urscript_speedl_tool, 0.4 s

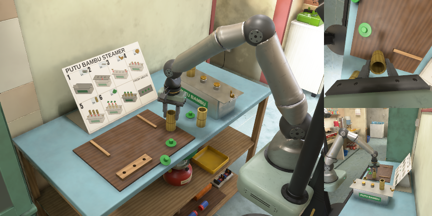R 54 810 1121, 0 100 0, -93 0 35, 42. Camera 896, 1 57 82, 100 -2 0

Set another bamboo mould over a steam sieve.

speedl(in_tool([-0.160, -0.034, -0.128, 0.00, 0.00, 0.30]), a=5)
rq_move(181)
